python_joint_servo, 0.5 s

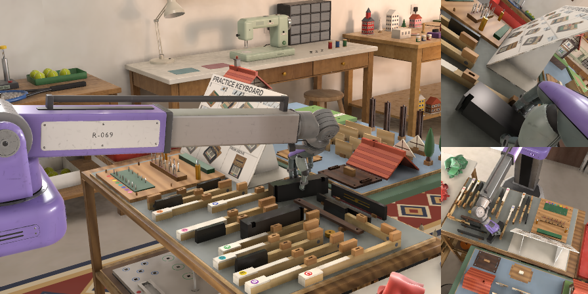R joints 0 82 325 37 -80 -91, 844 112 53, 0 0 -100, 9 100 0, 29, tips 15 26 122, 23 70 123, 6 70 123, -9 30 74, -16 31 64. Torso joints 687. Base. Camera -64 -1280 714, 41 86 -31, 90 -44 -4
arm.servo_j([0.001, 1.431, 0.325, 0.653, -1.401, -1.583])
arm.gripper.move(0.029)
arm.move_thumb(0.015, 0.026, 0.122)
arm.move_index(0.023, 0.070, 0.123)
arm.move_middle(0.006, 0.070, 0.123)
arm.move_ring(-0.009, 0.030, 0.074)
arm.move_little(-0.016, 0.031, 0.064)
torso.move(0.687)
base.move(0.000, 0.000, 0.000)

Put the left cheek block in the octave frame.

arm.servo_j([0.001, 1.485, 0.320, 0.648, -1.444, -1.549])
arm.gripper.move(0.015)
arm.move_thumb(0.019, 0.059, 0.107)
arm.move_index(0.022, 0.052, 0.119)
arm.move_middle(0.005, 0.052, 0.116)
arm.move_ring(-0.009, 0.028, 0.067)
arm.move_little(-0.016, 0.030, 0.059)
